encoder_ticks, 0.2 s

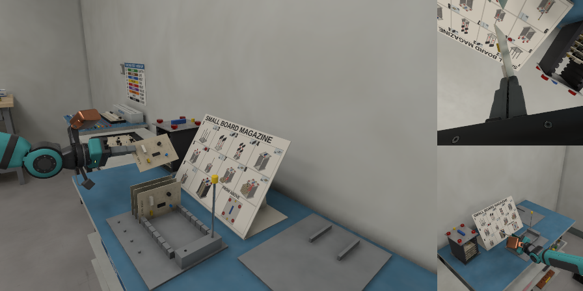R joints 15 -18 133 -5 -23 -37, 641 -149 194, 97 -23 -5, 14 74 -66, 1. Base. Camera 268 -824 463, 72 61 -32, 66 -75 4
2220,1844,3564,1996,1789,1628,1,0,0,2048

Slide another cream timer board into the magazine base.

2117,1856,3563,2256,1753,1266,0,0,0,2048
